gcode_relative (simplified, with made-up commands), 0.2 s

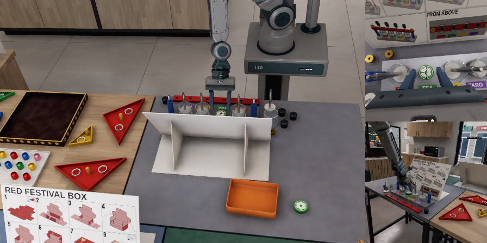R 453 -198 65, 48 2 -88, 2 -100 -1, 53. Base. Camera 1676 5 1202, -69 -21 -69, -19 98 -10

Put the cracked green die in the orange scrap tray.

G91 G1 X0.2 Y0.6 Z-15.8
